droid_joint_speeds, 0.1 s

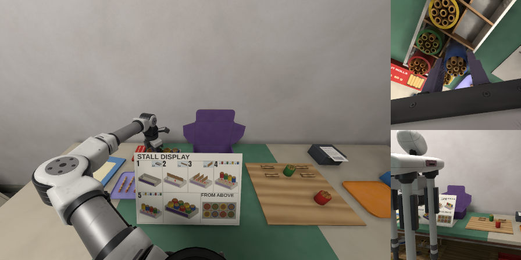R joints -62 101 102 81 77 80 -153, 785 225 934, -1 -1 -100, -70 -72 1, 38. Torso joints 674. Base. Camera 258 0 1482, 81 0 -58, 0 -100 0

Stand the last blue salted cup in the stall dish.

[0.01, -0.08, 0.06, -0.02, 0.07, -0.07, 0.01, 0.68, 0.000, 0.000, 0.000, 0.00]
